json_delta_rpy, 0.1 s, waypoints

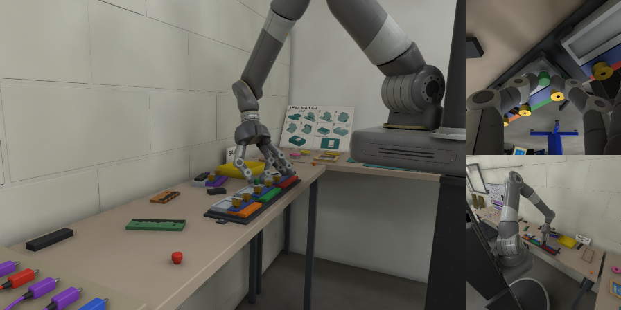R 439 177 855, -25 13 -96, -53 -85 2, 14, tips 0 -19 176, 30 114 166, 0 19 178, -30 111 168. Base. Camera -129 963 1085, 64 -75 -17, -76 -65 1

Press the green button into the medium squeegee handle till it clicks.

{"arm": {"position": {"x": -0.2, "y": -0.1, "z": -1.4}, "grip": 0.00, "thumb": {"thumb_x": 0.0, "thumb_y": 2.8, "thumb_z": -0.8}, "index": {"index_x": 0.0, "index_y": 3.0, "index_z": -2.4}, "middle": {"middle_x": 0.0, "middle_y": -5.0, "middle_z": -2.0}, "ring": {"ring_x": 0.0, "ring_y": -0.1, "ring_z": 0.1}}}
